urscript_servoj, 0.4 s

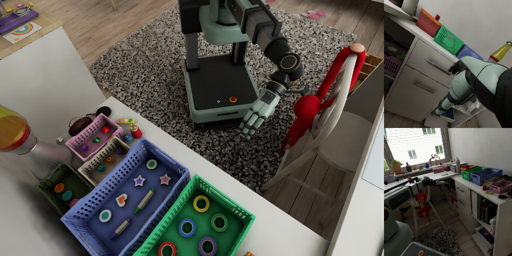R joints -8 87 63 63 -56 -62 74, 696 -52 152, 23 -29 -93, 60 -70 37, 96, tips 15 -12 123, 21 106 124, 5 107 125, -13 107 122. Torso joints 356. Camera 1044 -293 763, -53 3 -84, 13 99 -4
servoj([-0.1422, 1.5243, 0.063, 0.063, -0.9722, -1.0761, 1.2895])
rq_move(0)
set_thumb([0.015, -0.012, 0.123])
set_index([0.021, 0.106, 0.124])
set_middle([0.005, 0.107, 0.125])
set_ring([-0.013, 0.107, 0.122])
set_torso([0.356])

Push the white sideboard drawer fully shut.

halt
